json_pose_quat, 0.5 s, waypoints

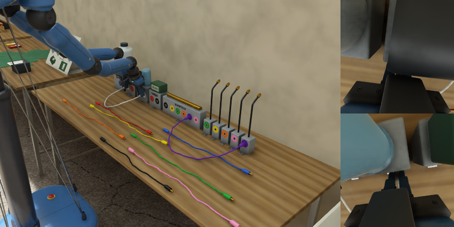R 670 -27 62, 32 3 -95, 0 -100 -3, 14. L 672 154 61, 16 -4 -99, 0 -100 4, 14. Base. Camera -423 -1583 822, 59 69 -43, 76 -65 0
{"right": {"position": [0.670, -0.027, 0.062], "rotation": [0.016, -0.986, 0.001, -0.164], "gripper": 0.014}, "left": {"position": [0.672, 0.154, 0.061], "rotation": [0.018, 0.997, 0.000, 0.080], "gripper": 0.014}, "base": [0.000, 0.000, 0.000]}

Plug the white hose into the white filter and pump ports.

{"right": {"position": [0.670, -0.026, 0.061], "rotation": [0.019, -0.984, 0.002, -0.179], "gripper": 0.000}, "left": {"position": [0.673, 0.153, 0.061], "rotation": [0.019, 0.995, 0.000, 0.093], "gripper": 0.000}, "base": [0.003, 0.000, -0.001]}
